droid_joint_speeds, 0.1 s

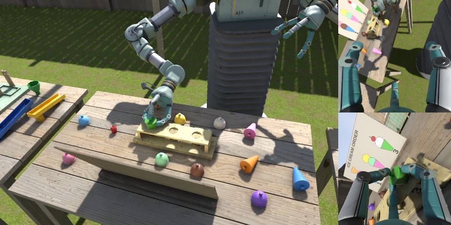R joints 43 62 -72 109 5 -81 -55, 591 -442 94, 88 -39 -26, -24 11 -97, 33, tips 0 -19 146, 25 10 146, -26 9 146. L joints 51 43 -23 144 -122 106 -108, 356 97 268, 21 -71 -67, -94 -33 5, 142, tips 0 82 147, 71 -41 147, -71 -41 147. Torso joints 319. Base. Camera 1276 -305 732, -75 -7 -66, -3 100 -8

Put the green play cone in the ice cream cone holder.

[0.00, 0.00, 0.00, 0.00, 0.00, 0.01, 0.00, 0.87, 0.000, -0.011, -0.001, 0.046, 0.008, 0.024, -0.033, 0.012, 0.018, 0.00, 0.00, -0.01, -0.01, 0.00, 0.00, -0.01, 0.00, 0.000, 0.000, 0.000, 0.000, 0.000, 0.000, 0.000, 0.000, 0.000, -0.001, 0.000, 0.000, 0.00]
